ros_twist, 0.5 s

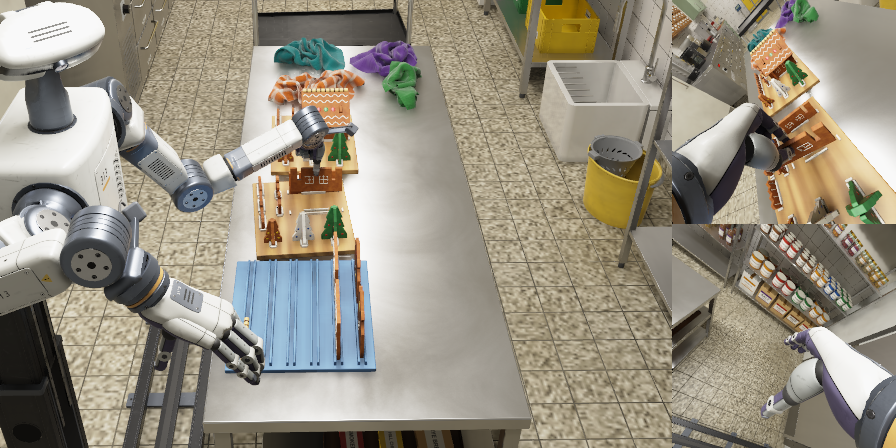R 365 -507 1430, 0 0 -100, 100 0 0, 96, tips 15 -12 123, 21 106 124, 4 106 125, -13 107 122, -28 104 102. L 489 600 1016, 1 2 -100, 4 -100 -2, 0, tips 16 -37 124, 17 -55 126, 7 -45 63, -10 -43 56, -22 -42 51. Base. Camera 511 -1254 2189, 1 81 -59, 100 -1 1

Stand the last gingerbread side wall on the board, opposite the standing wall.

right_twist: {linear: {x: 0.000, y: 0.000, z: 0.000}, angular: {x: 0.00, y: 0.00, z: 0.00}}
right_gripper: {position: 0.096}
right_thumb: {thumb_x: 0.000, thumb_y: 0.000, thumb_z: 0.000}
right_index: {index_x: 0.000, index_y: 0.000, index_z: 0.000}
right_middle: {middle_x: 0.000, middle_y: 0.000, middle_z: 0.000}
right_ring: {ring_x: 0.000, ring_y: 0.000, ring_z: 0.000}
right_little: {little_x: 0.000, little_y: 0.000, little_z: 0.000}
left_twist: {linear: {x: 0.000, y: 0.025, z: -0.093}, angular: {x: 0.00, y: 0.01, z: 0.14}}
left_gripper: {position: 0.000}
left_thumb: {thumb_x: 0.000, thumb_y: 0.000, thumb_z: 0.000}
left_index: {index_x: 0.000, index_y: 0.000, index_z: 0.000}
left_middle: {middle_x: 0.000, middle_y: 0.000, middle_z: 0.000}
left_ring: {ring_x: 0.000, ring_y: 0.000, ring_z: 0.000}
left_little: {little_x: 0.000, little_y: 0.000, little_z: 0.000}
cmd_vel: {linear: {x: 0.000, y: 0.000}, angular: {z: 0.000}}
